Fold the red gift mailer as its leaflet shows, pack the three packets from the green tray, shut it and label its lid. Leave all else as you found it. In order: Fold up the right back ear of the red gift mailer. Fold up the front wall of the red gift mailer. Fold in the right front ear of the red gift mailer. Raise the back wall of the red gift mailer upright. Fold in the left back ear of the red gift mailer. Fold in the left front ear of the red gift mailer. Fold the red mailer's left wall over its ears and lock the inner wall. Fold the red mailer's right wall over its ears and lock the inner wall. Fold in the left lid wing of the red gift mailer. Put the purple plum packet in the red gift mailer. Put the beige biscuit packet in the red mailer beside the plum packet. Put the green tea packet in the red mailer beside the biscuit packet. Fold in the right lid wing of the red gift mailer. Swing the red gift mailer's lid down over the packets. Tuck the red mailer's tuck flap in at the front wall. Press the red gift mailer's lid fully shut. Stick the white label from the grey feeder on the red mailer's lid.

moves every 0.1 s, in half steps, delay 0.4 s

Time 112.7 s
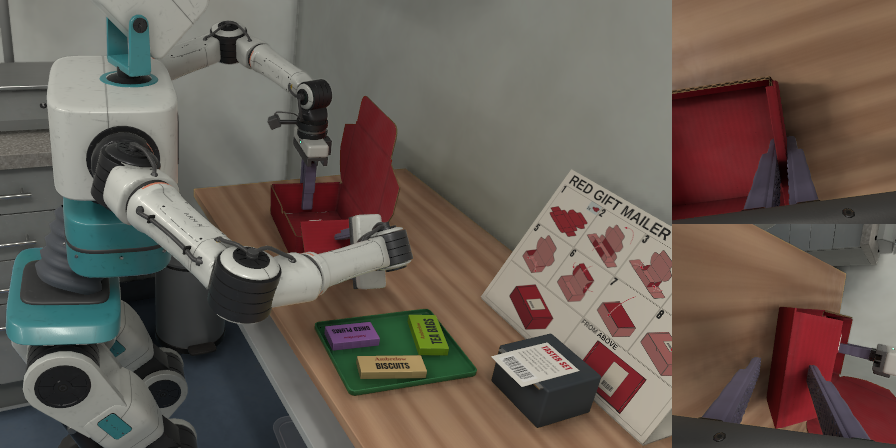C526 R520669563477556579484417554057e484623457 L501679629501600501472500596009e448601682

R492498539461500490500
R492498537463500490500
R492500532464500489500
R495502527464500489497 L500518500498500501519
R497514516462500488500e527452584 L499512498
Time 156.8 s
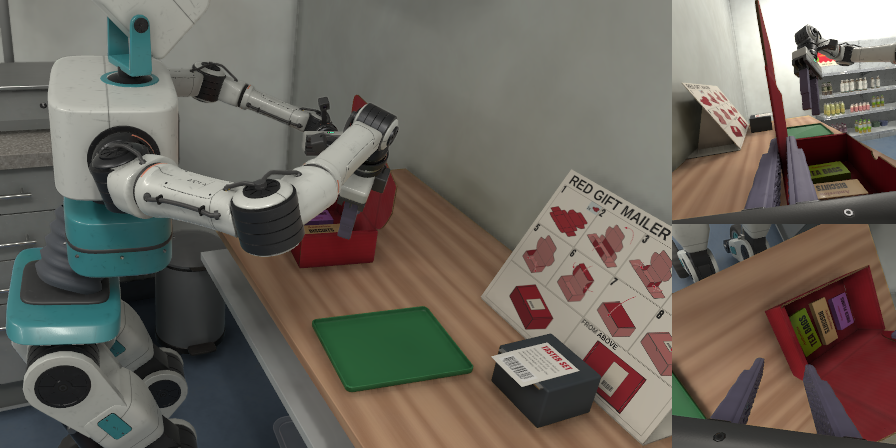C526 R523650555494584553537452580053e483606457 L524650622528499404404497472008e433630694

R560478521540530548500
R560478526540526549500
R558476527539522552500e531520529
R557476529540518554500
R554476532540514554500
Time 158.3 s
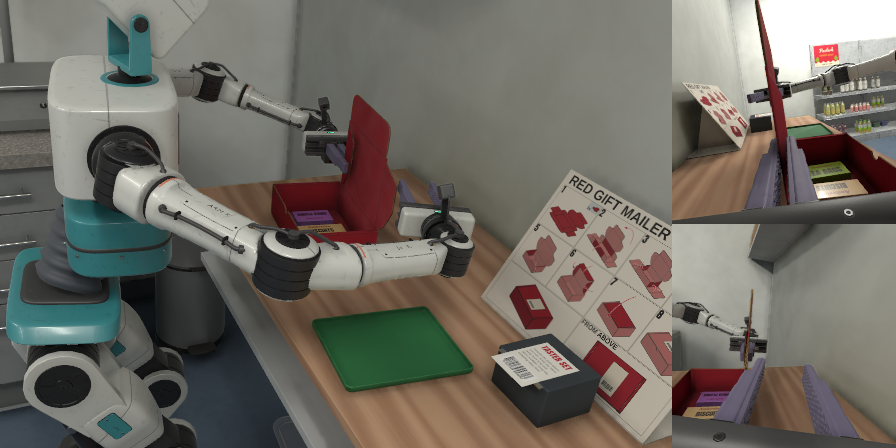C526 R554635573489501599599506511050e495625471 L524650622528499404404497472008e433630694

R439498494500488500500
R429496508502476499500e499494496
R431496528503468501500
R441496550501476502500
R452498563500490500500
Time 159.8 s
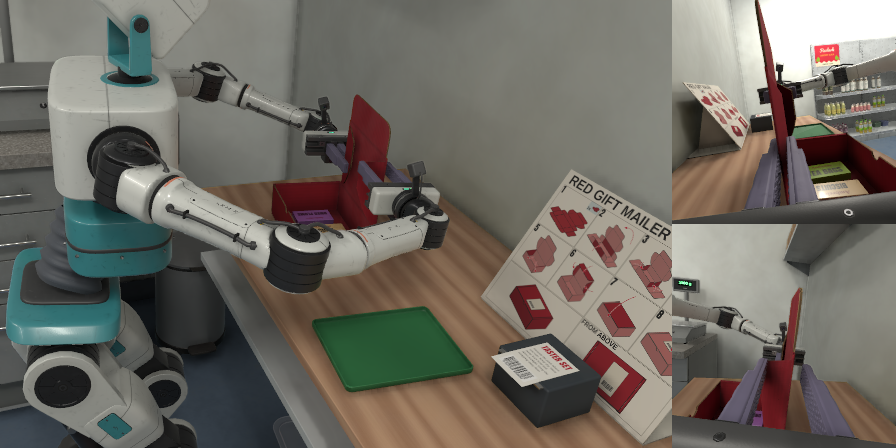C526 R533634592470500595595506530022e498626478 L524650622529499404404497471008e432630694

hold
hold
hold
L518500509501498502540
L530502513501496504540
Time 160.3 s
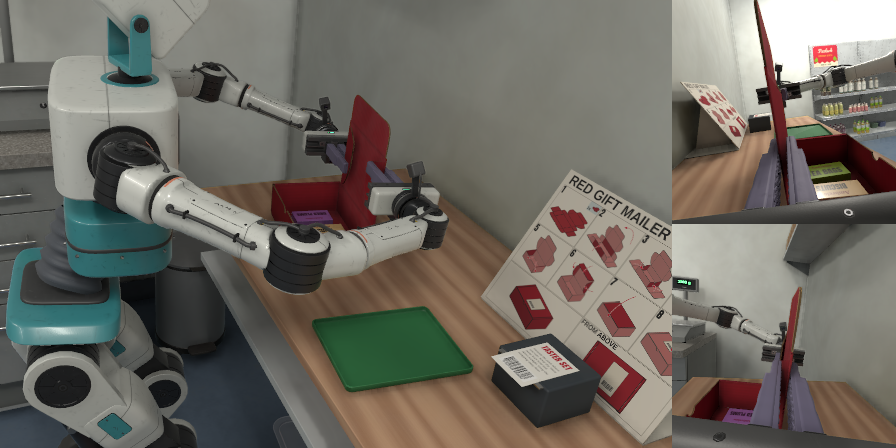C526 R534634592470500595595505530008e498626478 L524650622527499404404496473008e433630693

L508500512501494502540
R496500499 L471498508500494500531
L453498523
L456498543
L463500566
R496500499501498497500 L466496573500502500495e473486514
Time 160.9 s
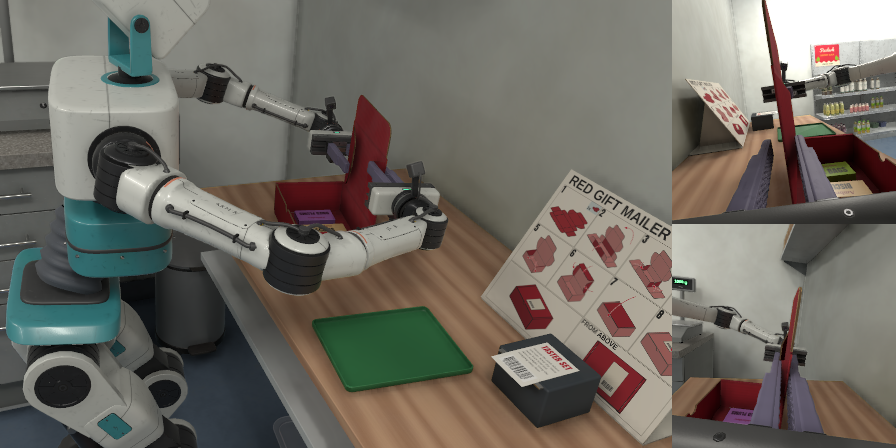C526 R534635592471500596596505529008e498626477 L525650624528500404404495472050e432630694

R474502492509500476500e488500477 L456470557504500494500
R450506484515502452500 L442440535507498489480
R437514477518502443500 L431426520510498486500
R438520479520500440500 L431426509510498486483
R440530480519498438500 L432432481510498486500
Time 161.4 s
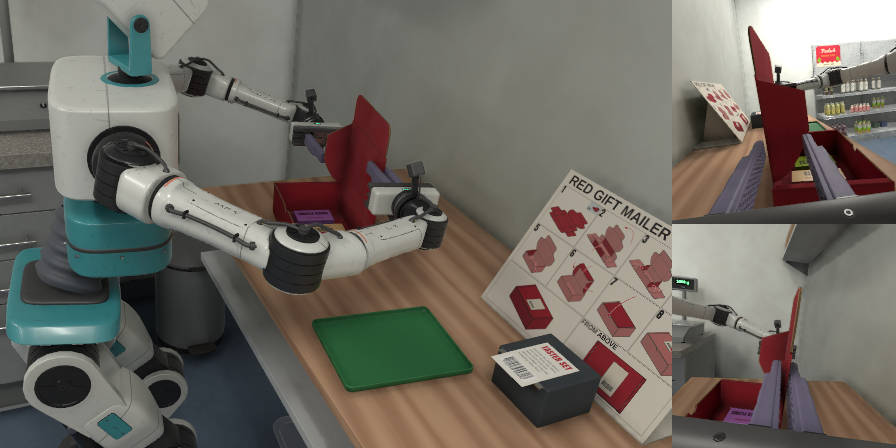C526 R532635592470500596596497530008e497626475 L513647639530501405405497470050e420626700

R445536481519496438500 L434444451510498486488
R449544482520496440500e472522474 L447460425510498486500
R457544485517498445500 L462474409508498487500
R476530491509498465500 L481488403508498487500
R492512496502498489500 L497500399510498486500
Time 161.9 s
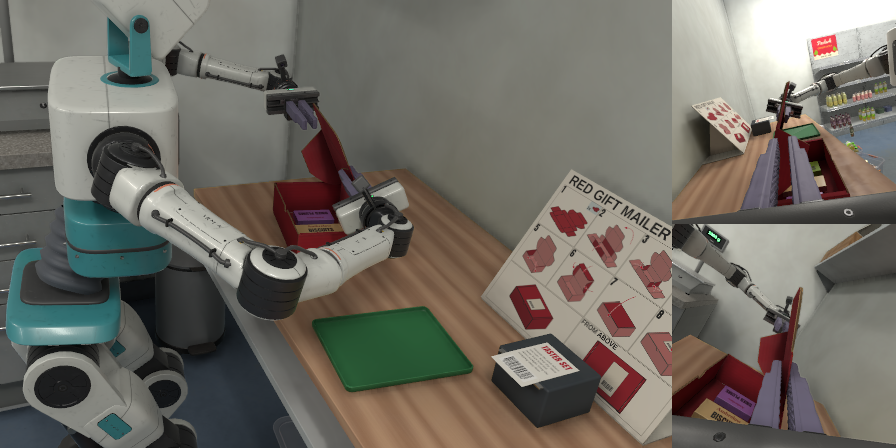C526 R517639587472500596581447524008e488632463 L496630639533505406406511468003e397618705

L510508399510498486500
L517510403508498487500e555496500
L517510422507500489500e556496496
L513506445506500494500
L507504472
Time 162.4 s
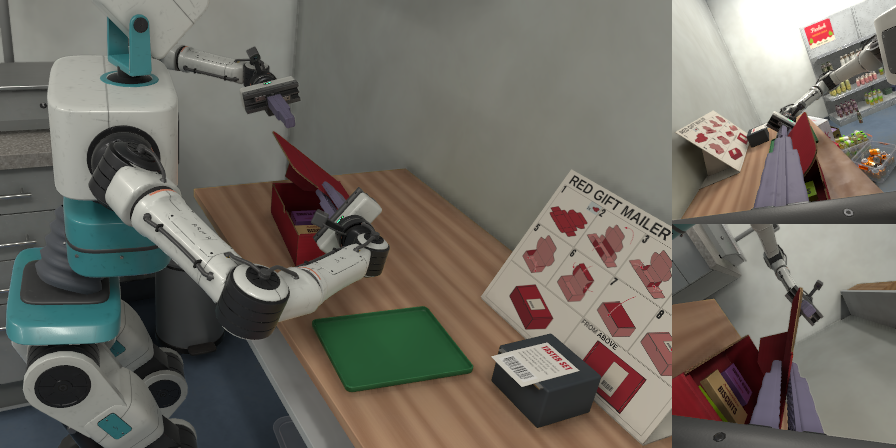C526 R509646585471501596559421519008e485634461 L489625614536509407409526467000e397618705

hold
L500502500500500500500
L500500500
L495504498
R499502498503502501500 L469530490
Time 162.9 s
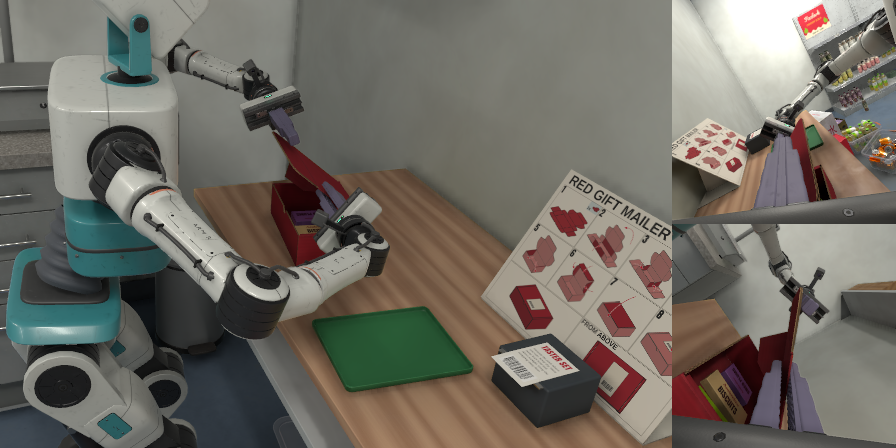C526 R509646585471501596559422519008e485634461 L492627598538511408412534468000e406617704

R497502497502504499500 L443560482502502499500
L452574485
R504500499503504501500 L478578493
R504504499503504497500 L504580501
R502506499504504492500 L519576506
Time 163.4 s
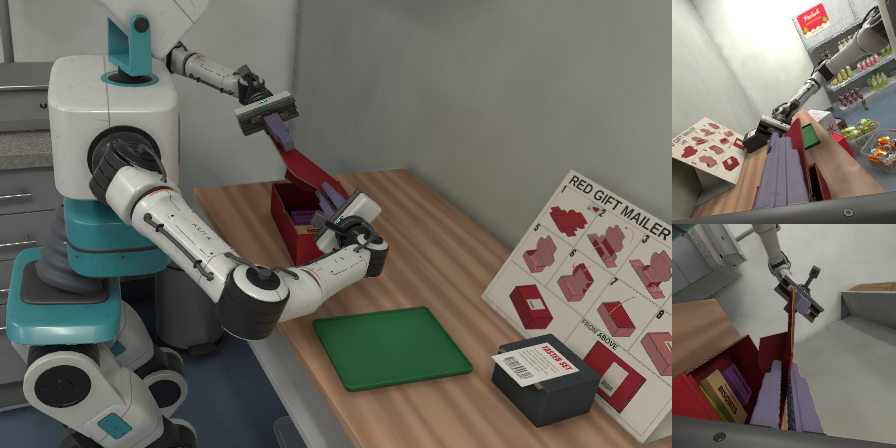C526 R508647584470501596558420518008e484635460 L487633597538511408412534468000e402619705

R493510498505502490500 L538562512e532524493
R489514498506500487500 L543550515e533518493
R486516496507498483500 L531542510e523514494
R484520497509496482500e490526501 L512536504
R484520497509494482500e489536504 L503532501
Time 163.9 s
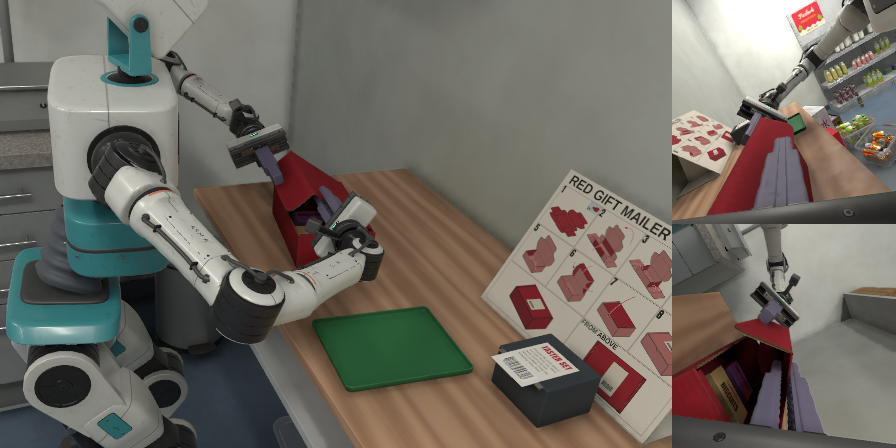C526 R508649584473501596551416515008e483636459 L487651597536511407411534469000e404628703

R485518499507494485500e489534504 L501530502
R487510500506496492500 L503520503
hold
R492500501
hold
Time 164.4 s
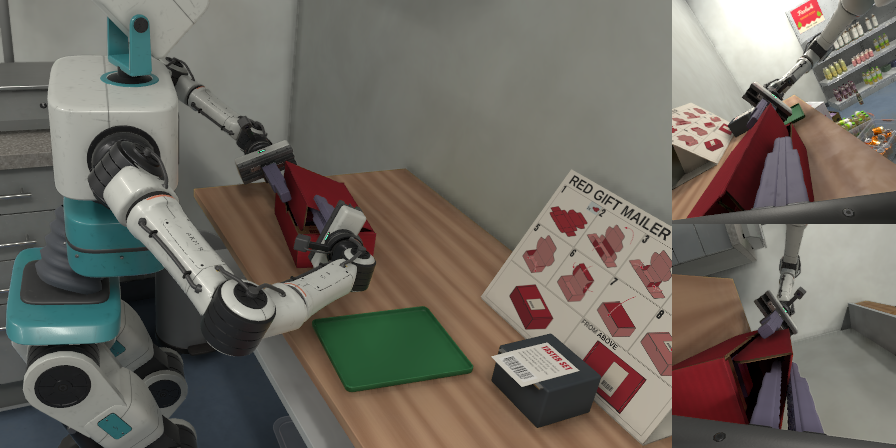C526 R506654583474501597535407510008e479641458 L490660597536511407411534469000e407632702

L501498502
L478480497503500509500
L457458492507502519500
R496502499 L465434491506504523500
L490426497506504523500
L525442506506504523500
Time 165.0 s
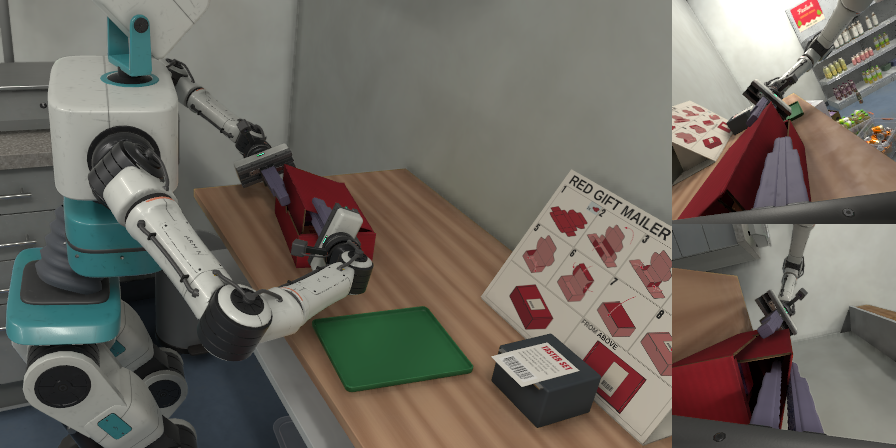C526 R506655583474501597534406510008e479642458 L489661597536512408411533469000e406630703

L553470513506504523500
Re498504501 L569502516506504523500e571470486
R502500499501500502522 L574522517508502523500
R506496500501504502500 L564524514507500519500
R511492501501508504500 L546520511505500513500
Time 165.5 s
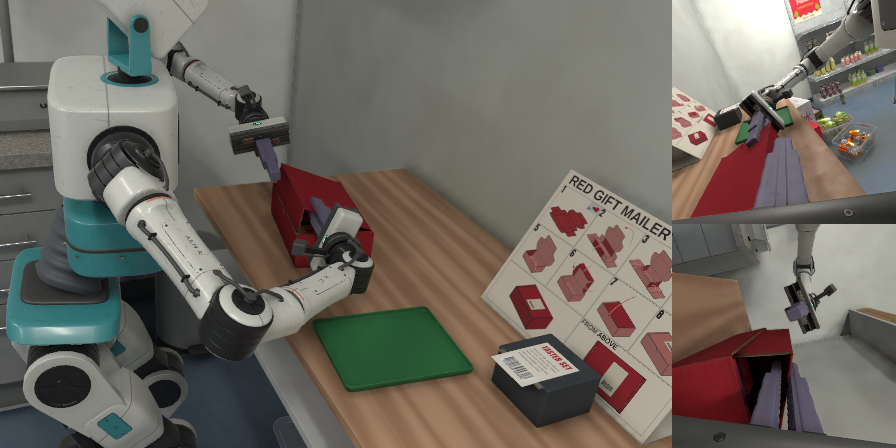C526 R505654583473501596534406510008e479642459 L487645597530525408405516474000e410616704

R506498494e487510492 L523510507
R502508482e482514491
R508508457e474508481 L503504501
R516502435e467500473
R519500426e466500474
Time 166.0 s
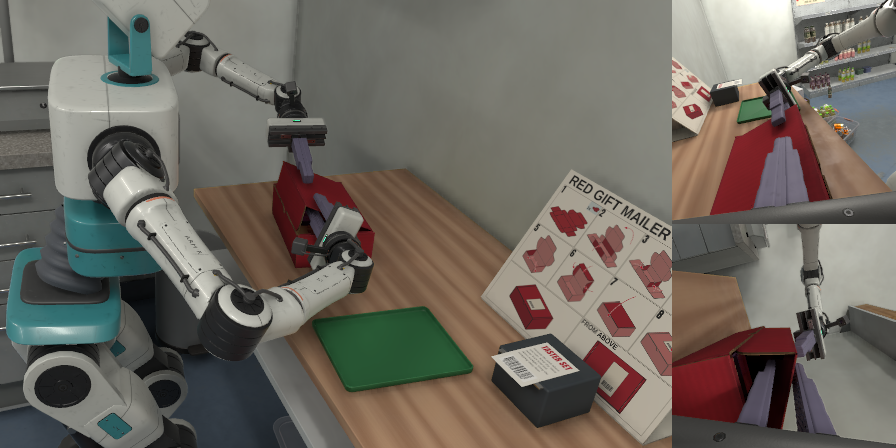C526 R506654583476500597535407509030e478643458 L503649600522534409403500476000e424613699

R518500430e469500479 L500506500
R510500456e483500487 L493524498
L489544498
L491552499
R501500502 L494546500
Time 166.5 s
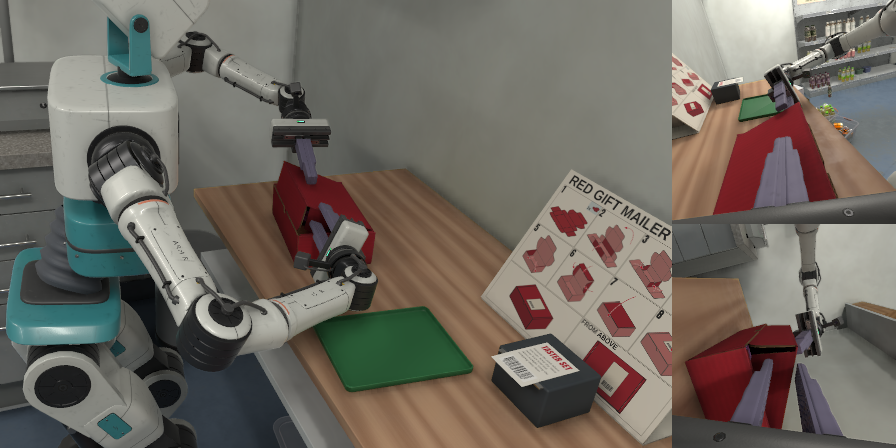C526 R509655568476500597536407509030e470643452 L503649601523534409403501476000e424613699

L497538499
L497528499
L500516500
L501508502
hold
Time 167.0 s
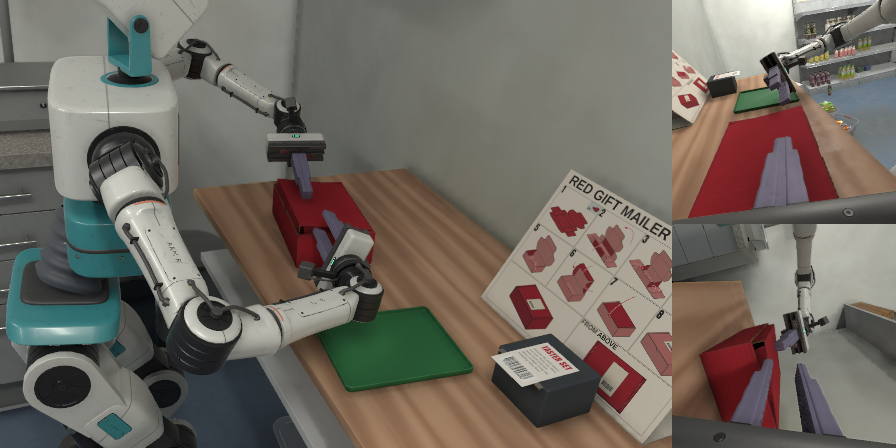C526 R510655565476500597536407509030e470643451 L501660600523534409403501476000e423619699

L500500500
L500462500e499468503
L500422500
L497436499
L497478499
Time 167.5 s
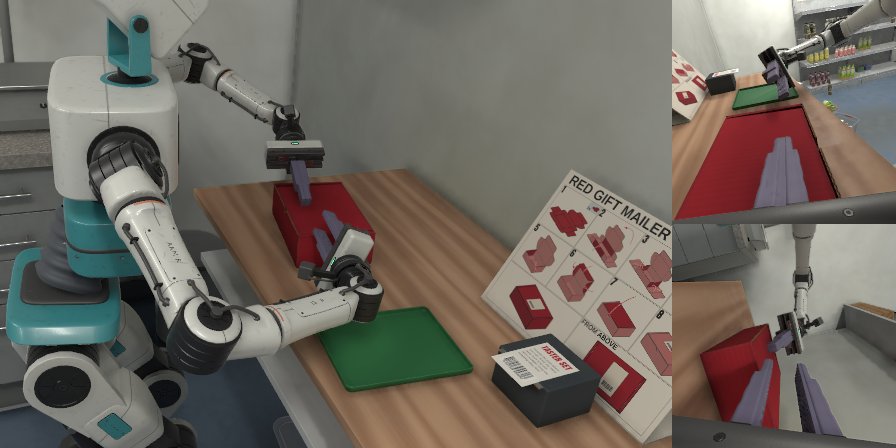C526 R510655565476500597536407509030e470643451 L501662600523534409403501476000e423620699

hold
hold
L500500500
hold
R511498483496506512500 L512498498507500502500
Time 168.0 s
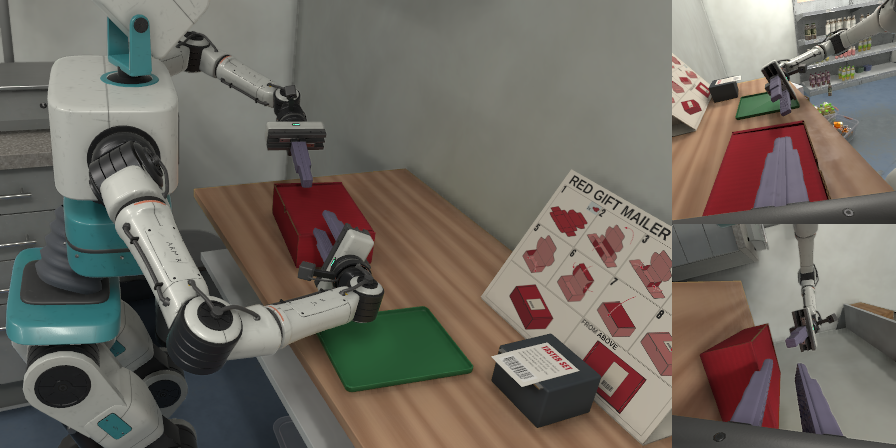C526 R510655565476500597536407509030e470643451 L501651600523534409403501476000e422613700

R533496455486516539500 L532492493521500505500
R549494432482522557500 L548488492530498507500
R554492424481526562500 L552486492532496506500
R552492425484526563500 L552488492534496505500
R553490427488528563500 L551486493534498505500
R553492427492530562497 L547488494529498505500
R552492425494530561500 L535490496523498505500
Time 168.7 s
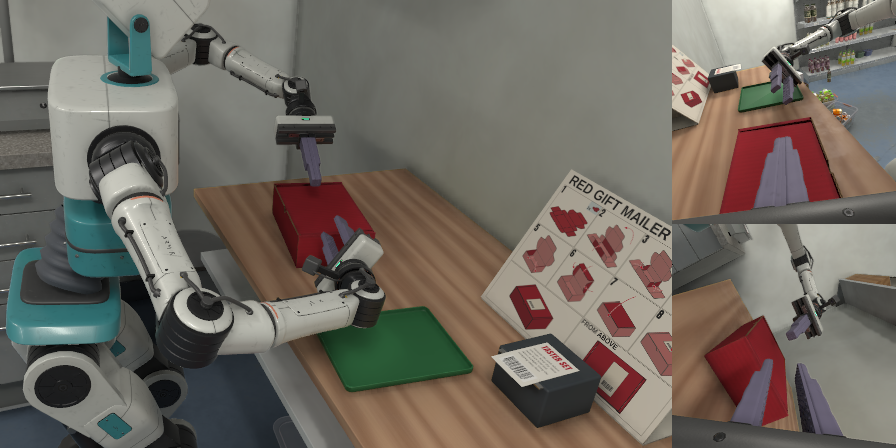C526 R518654554487504599563423511030e465633445 L508649599522549416403501475000e432602694

R552492425496530563500 L521494499514498504500
R552494425498532562500 L510498499506498500500
R553496427502534561500
R552498425505534562500
R553502422508534561500
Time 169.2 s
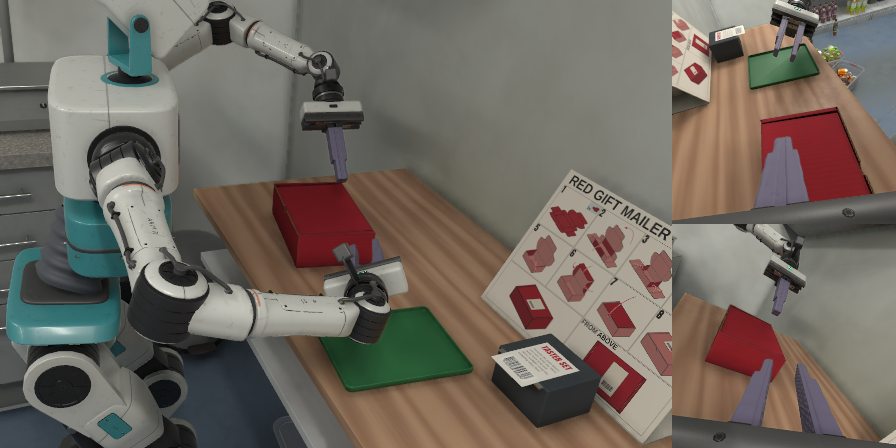C526 R533651531512514598597479492027e458620440 L520646597520571432403503474000e443588682

R553506422510536558500
R552510425511538557500
R552512423515538556500
R553514422519540555500
R553514422521540554500 L500500500
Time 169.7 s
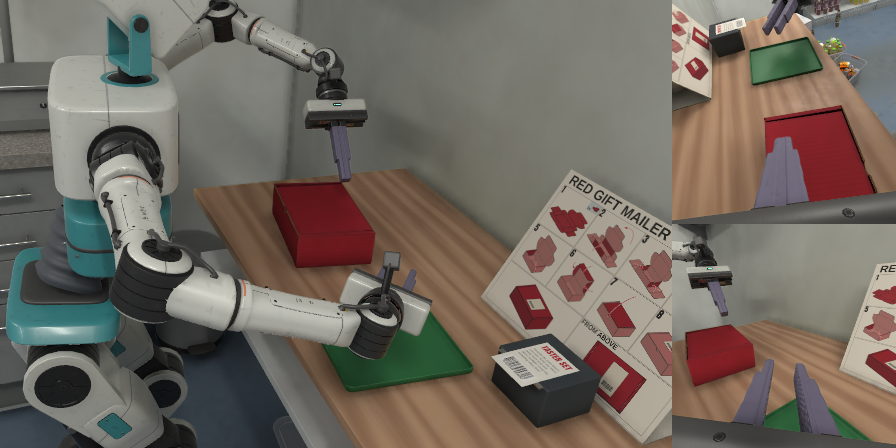C526 R548651510532521592586534462027e455614438 L521646597521571433404503474000e443588681

R552514423522542552500
R552514423524542551500
R552514423528542550500
R551514421531544546500
R547512429524536534500
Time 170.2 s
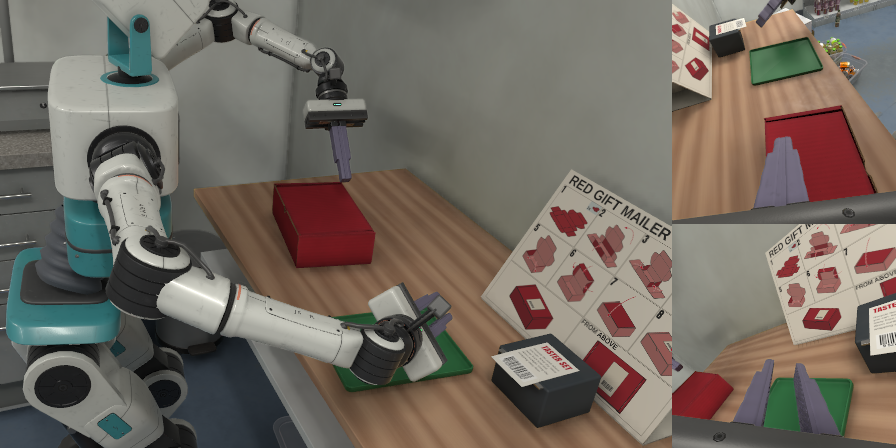C526 R560654491550527582544573449027e455614438 L521646597521571433404504474000e443588682

R537508443512518517500
R524508464
R511504483
hold
hold
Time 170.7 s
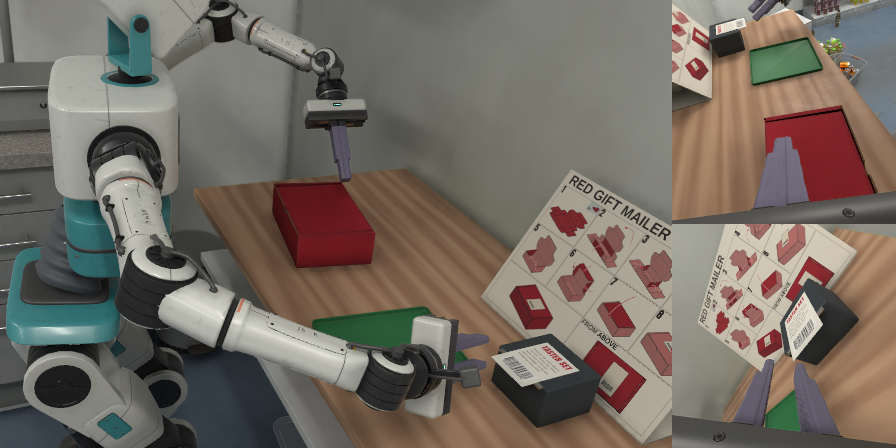C526 R573658471565532569495592462027e459621440 L520646597521571433404504474000e443588682

hold
R509512507518504502497 L500500500
R517522513537508504495
R522528516546510503500
R524524513543508502500
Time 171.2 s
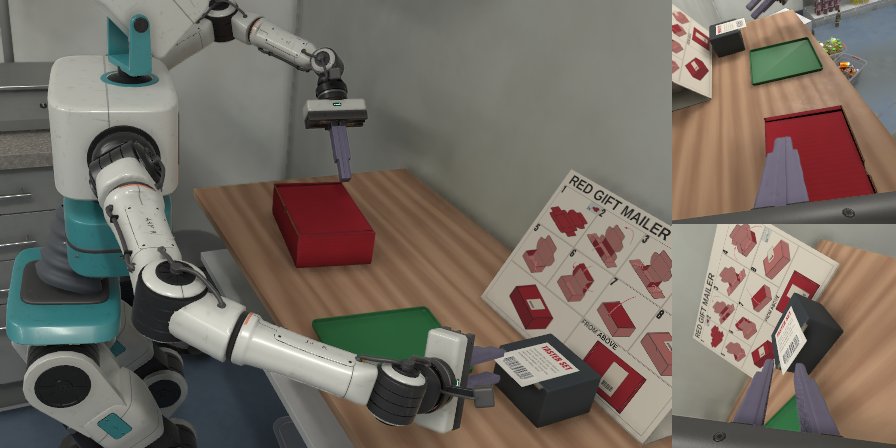C526 R576658468565532569494592462027e460623441 L521646597521571433404504474000e443588682

R531516515526506502500
R536508517
R526502514
R513500506500500500478
R504500501
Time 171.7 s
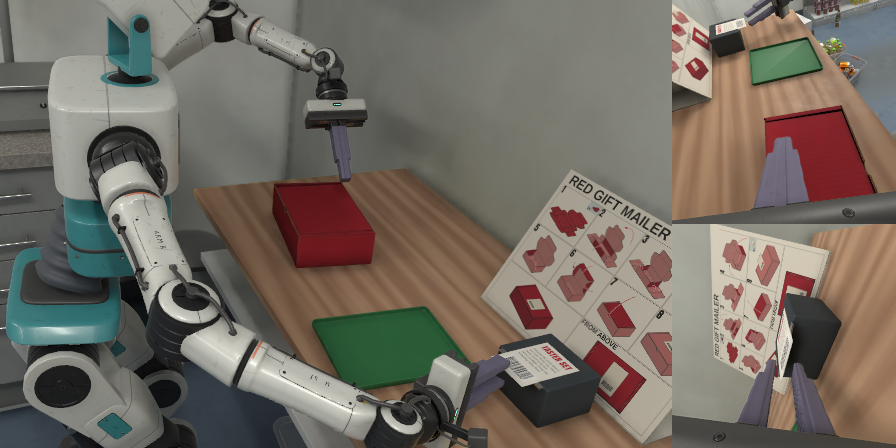C526 R581664471569511571490599495022e467637447 L520646597521571433404504474000e443588682

hold
hold
hold
hold
hold
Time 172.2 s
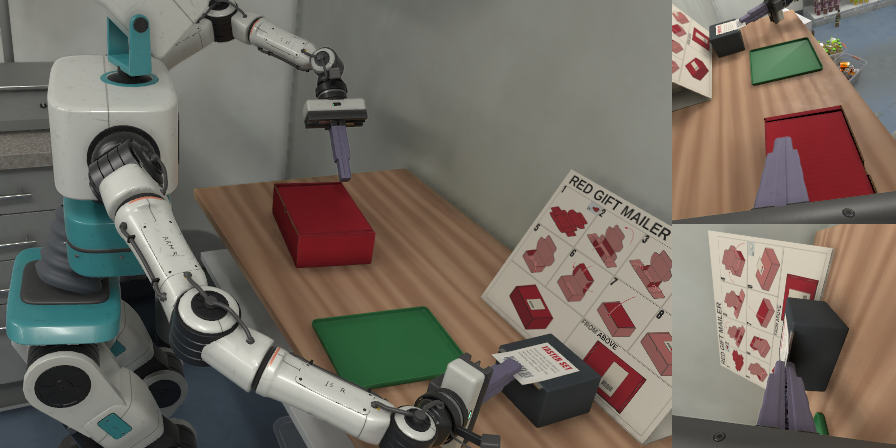C526 R585663473569509571491600496000e470639450 L520646597521571433404504474000e443588682

hold
R502506499
R502496499
R504478501
R510450505501500497500
R515434507502502495500
R510454505502502495500
hold
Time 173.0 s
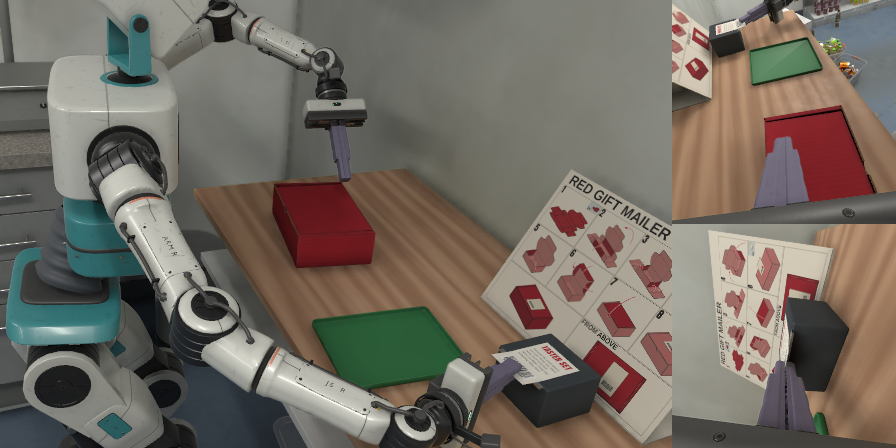C526 R585662473569510571490599496000e470638449 L520646597521571433404504474000e443588682

hold
hold
R500500500 B499500500
B490500497
B475500491
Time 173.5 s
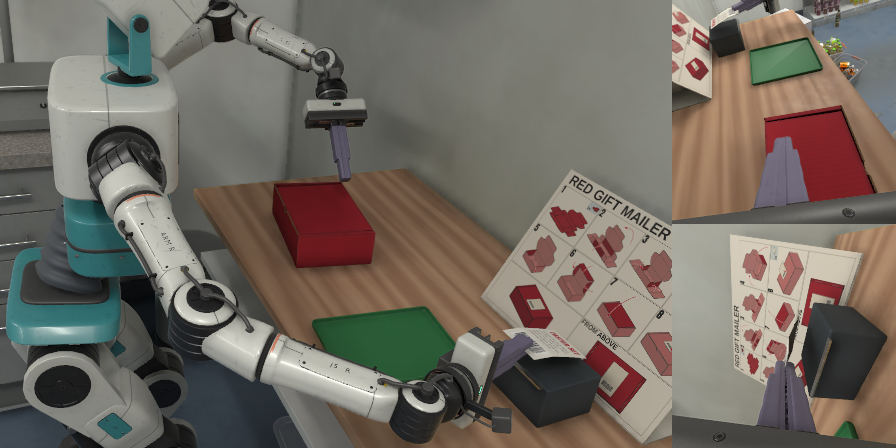C526 R588653474570507571493600497000e470635448 L521646597521571433404504474000e443588682

B461500486
B452501483
B452501484
B459501486
B474500491
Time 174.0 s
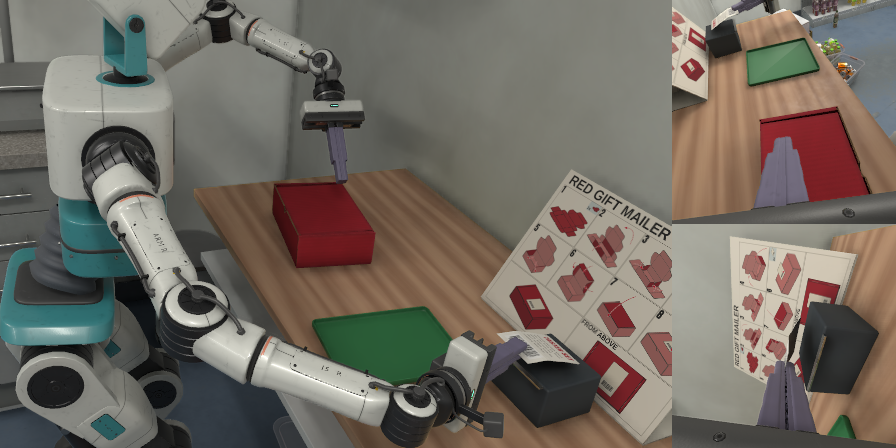C526 R577653467572506569493600498000e458635444 L512646592519571432403503476000e437588678

hold
hold
hold
hold
hold
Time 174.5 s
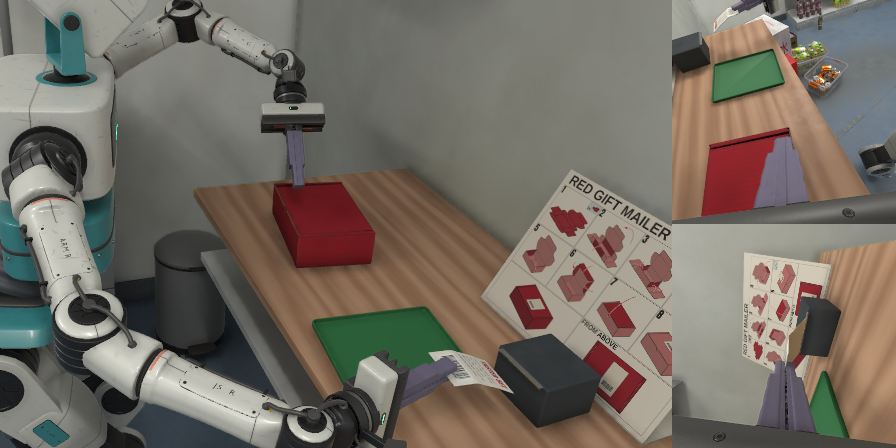C526 R554652455575506566494600498000e435635437 L495646582517571432402504480000e424588671

hold
R488490532495502504500 L511500507
R472480567493502509500 L519500512500498500500
R462476587491502511500 L522500516
R461478596489502512500 L527500516500498500500
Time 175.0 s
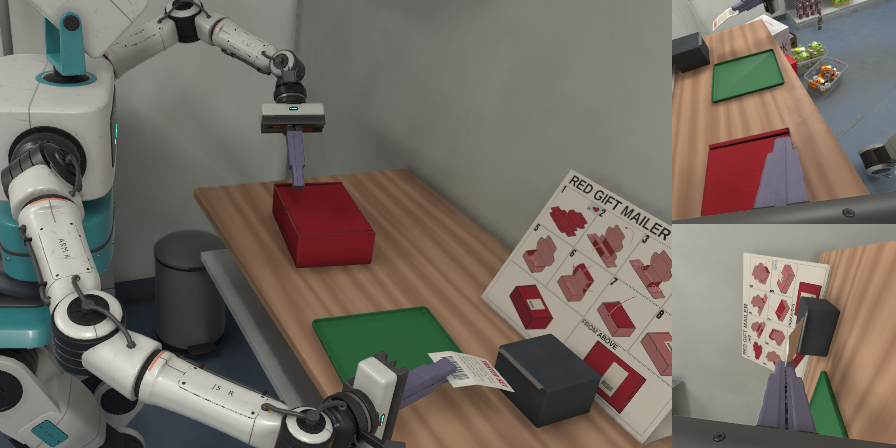C526 R556653455575506566493600498000e436635437 L497646582517571431402504480000e424588672

R458482605489500512500 L531500515500496500500
R454484611493500509500 L529500515
R451490616497502503500 L529500515500498500500
R450496619 L529500515500498500500
R458500604500502500500 L524500515500498500500
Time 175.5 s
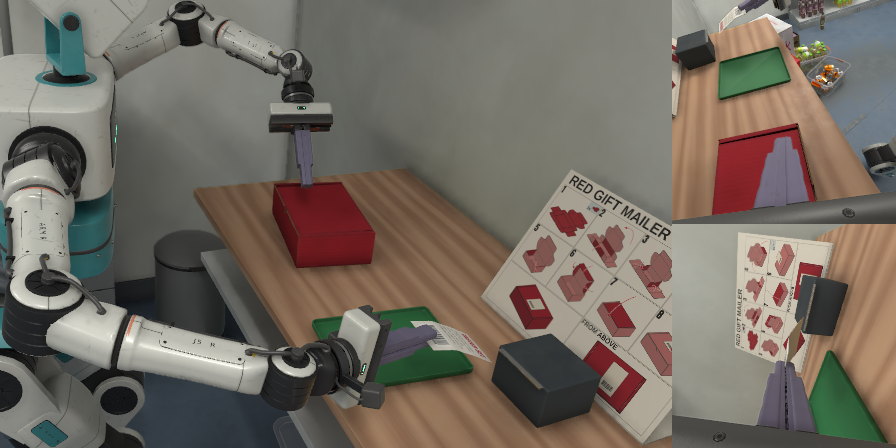C526 R548648475575518563484598490000e423618429 L502646586517571432402503479000e427590670

R469498576 L517500511500498500500
R476500559 L513500508
R478500554 L513500506500498500500
R478502554500500500500 L513500508
R476502559e512538504 L515500507500498500500e501502497
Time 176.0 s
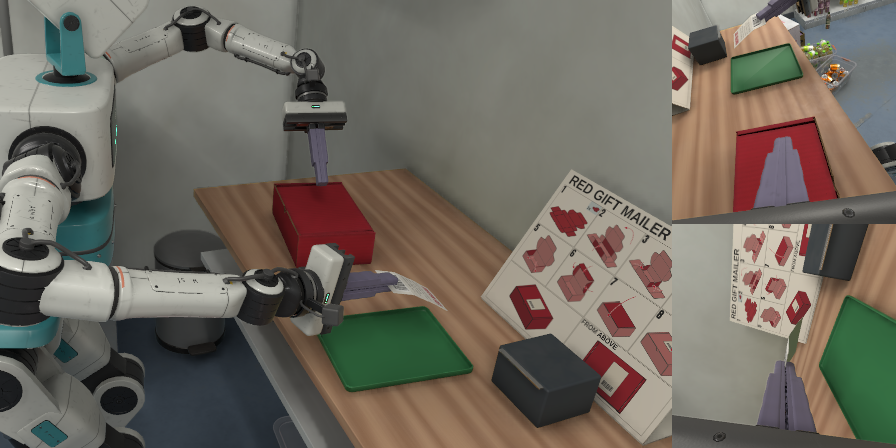C526 R536646504576522561481598488000e421613428 L509646590519571432403503477000e429592668

R474502566501502502500e513558508 L516500509e506500492
R470506572 L516502509
R466500586 L521500512500498500500
R459504603499502498500 L524500515
R453506616501502497500 L524500513500498500500
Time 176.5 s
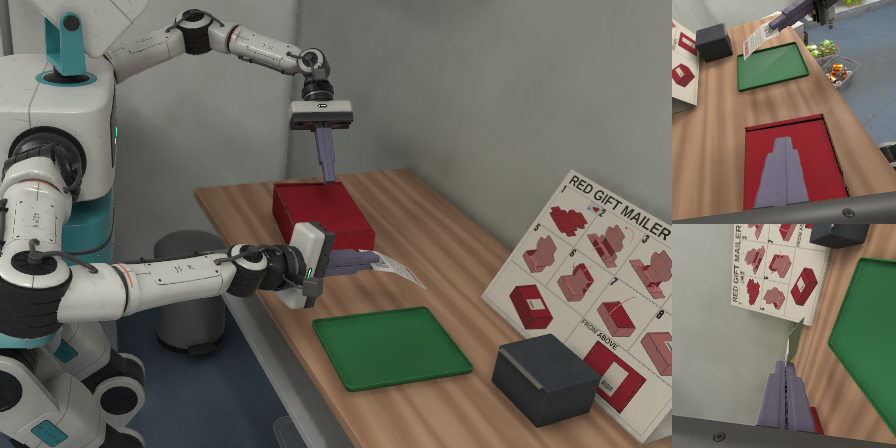C526 R530646519577522560481598488000e423622429 L513646592520571432403503475000e431593667

R454506618504504494500 L518500511
R456506612506504492500 L511500507500498500500
R459508607507502489500
R459510603509502489500
R459512601509502489500
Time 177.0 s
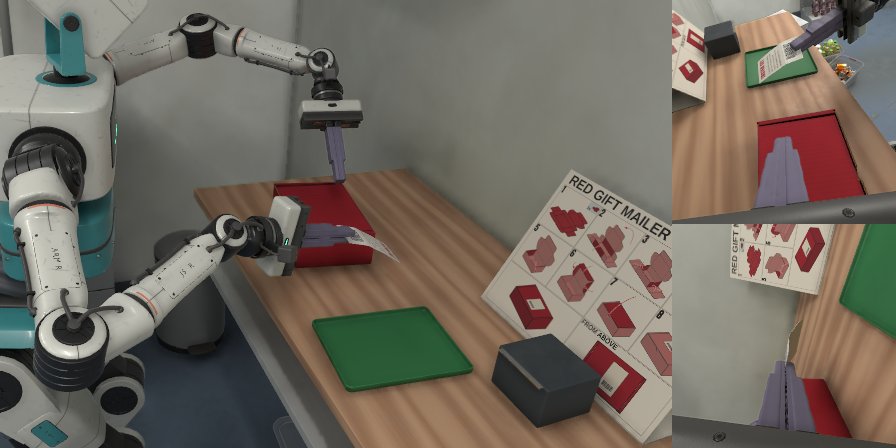C526 R519647546578521559482598490000e434652444 L519646595520571432403503474000e434595664

R458512599507500491500
R458514599504500494500
R464514586 L502500499
R472510567
R484506539
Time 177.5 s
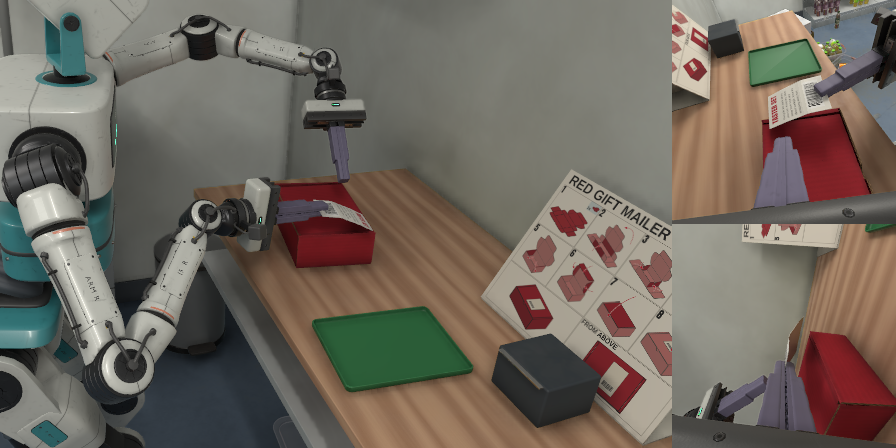C526 R508650575581509558492600497000e435679473 L520646596521571432404503473000e434595664

hold
hold
hold
R500500500
hold
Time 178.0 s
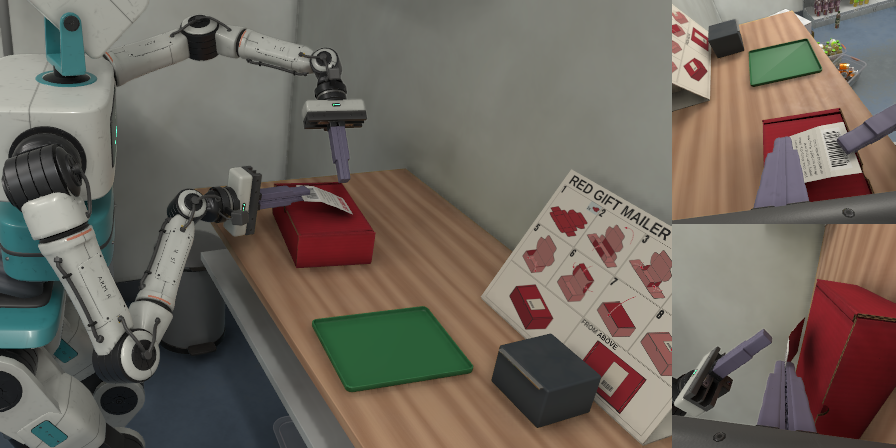C526 R501653593581507558493600498000e433685490 L520646596521571432404503473000e434595664

L498500501
hold
L501498502
hold
hold
R502518506 L500518500
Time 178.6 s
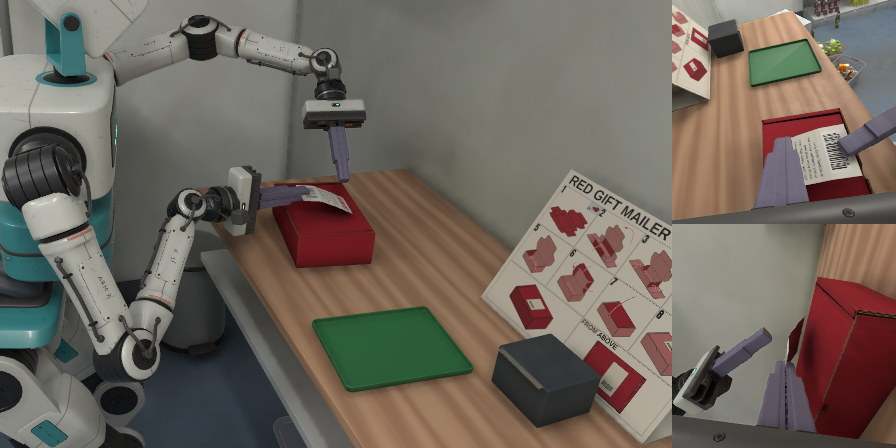C526 R501653593581507558493600498000e433685489 L520646596521571432404503473000e434595664

R504536511 L503536503
R503540509 L506544504
R501534504 L506542504
R500522500 L503546501
L500550500
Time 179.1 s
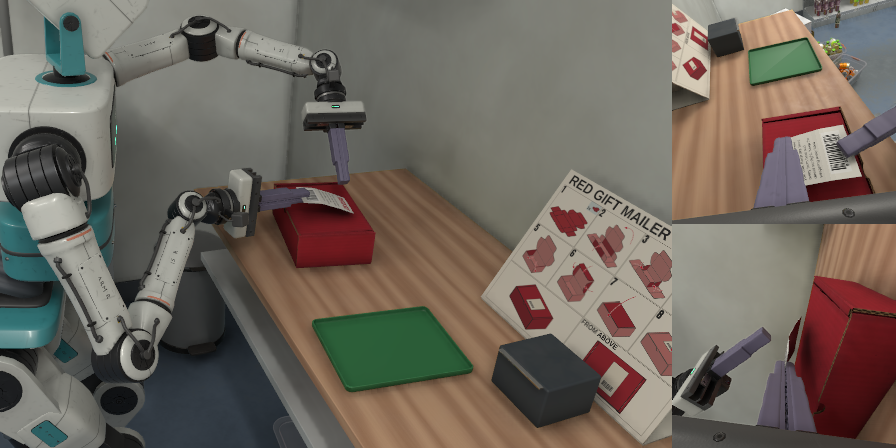C526 R501657594581507558493600498000e431686489 L520650596521571432404503473000e434597664

L500544500
L500532500
L500516500
hold
hold
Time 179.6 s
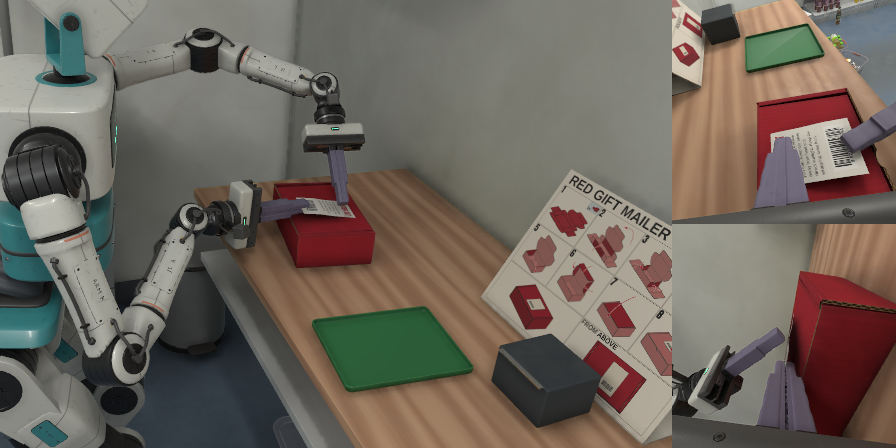C526 R501661594581506558493600498000e429687489 L521662597521571432404503473000e436603665

R500498500500500500514
R500494500
R500492500
R495494498500498500500
R470496491500488500500
R444498484501476502500 L496512501
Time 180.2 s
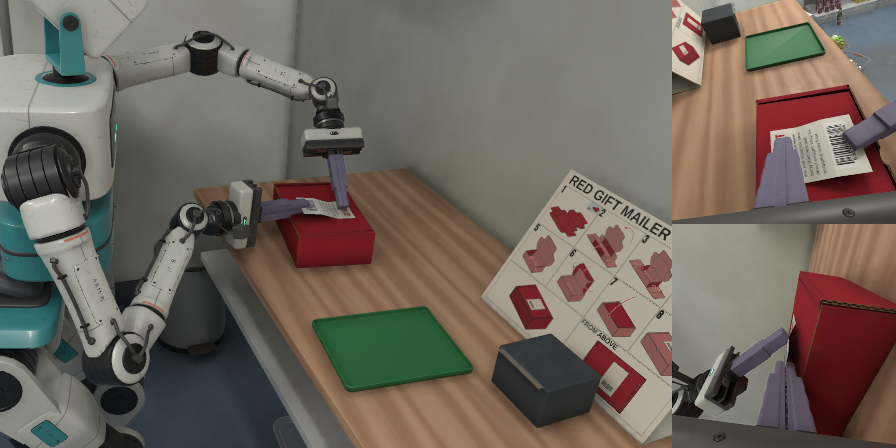C526 R501660594581507558493600498000e429686489 L521662597522570432404503473000e435604665

R434478481504466501500 L494494500e497482499
R439462483504460501500 L484478497
R462470488502472499500 L464478489
R485488494500490500500 L449498486
L463522492
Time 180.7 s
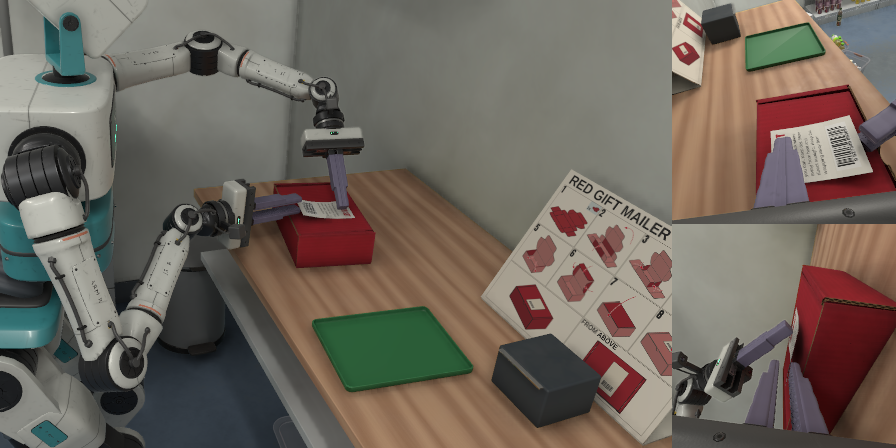C526 R493659592573506568493600498014e430682476 L520662597521570432404503473000e435603665

L486538496
L499528498
L498518501501502502530
hold
L498518501503500501500
